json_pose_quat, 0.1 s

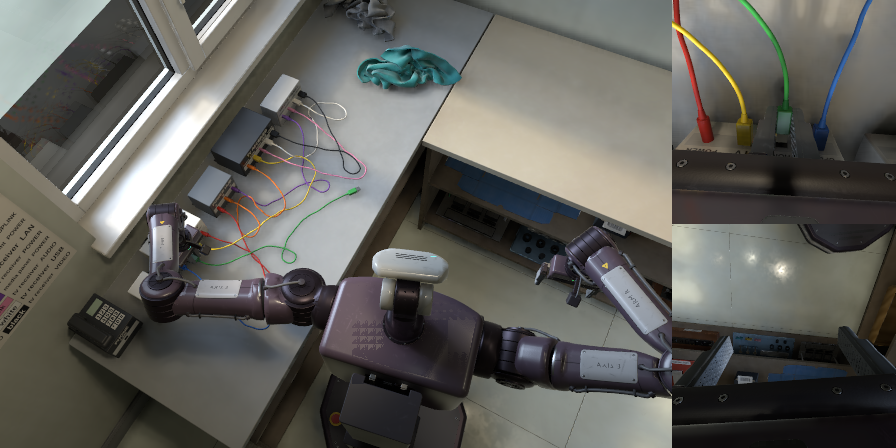R 329 -335 234, 0 0 -100, 0 100 0, 110. L 197 677 46, 1 2 -100, -98 20 0, 14. Base. Camera -222 -42 1561, 38 20 -90, 30 -95 -8
{"right": {"position": [0.329, -0.335, 0.234], "rotation": [0.001, 0.000, -1.000, 0.000], "gripper": 0.110}, "left": {"position": [0.197, 0.677, 0.046], "rotation": [0.009, -0.632, 0.775, 0.007], "gripper": 0.014}, "base": [0.000, 0.000, 0.000]}

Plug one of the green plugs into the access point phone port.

{"left": {"position": [0.198, 0.683, 0.046], "gripper": 0.000}}
